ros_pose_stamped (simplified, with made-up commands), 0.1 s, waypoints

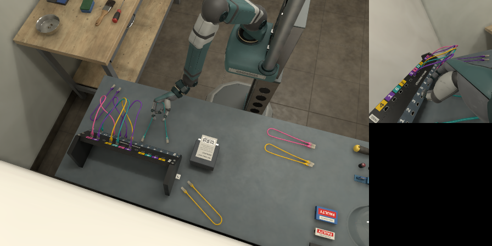R 366 538 1000, -10 93 -35, 99 11 0, 12, tips 15 28 124, 16 66 125, 7 43 74. Base. Camera 55 933 2090, 16 -34 -93, -95 -30 -5
pose: {position: {x: 0.3658, y: 0.5382, z: 1.0003}, orientation: {x: -0.549, y: -0.612, z: -0.382, w: 0.422}}
gripper: {position: 0.0115}
thumb: {thumb_x: 0.0149, thumb_y: 0.0282, thumb_z: 0.1239}
index: {index_x: 0.0155, index_y: 0.0661, index_z: 0.1254}
middle: {middle_x: 0.0066, middle_y: 0.0433, middle_z: 0.0739}
base: {forward: 0.0000, left: 0.0000, turn_left: 0.000}

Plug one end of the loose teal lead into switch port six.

pose: {position: {x: 0.3643, y: 0.5379, z: 1.0011}, orientation: {x: -0.554, y: -0.607, z: -0.386, w: 0.419}}
gripper: {position: 0.0110}
thumb: {thumb_x: 0.0151, thumb_y: 0.0282, thumb_z: 0.1239}
index: {index_x: 0.0155, index_y: 0.0657, index_z: 0.1254}
middle: {middle_x: 0.0065, middle_y: 0.0433, middle_z: 0.0741}
base: {forward: 0.0251, left: 0.0000, turn_left: -0.001}
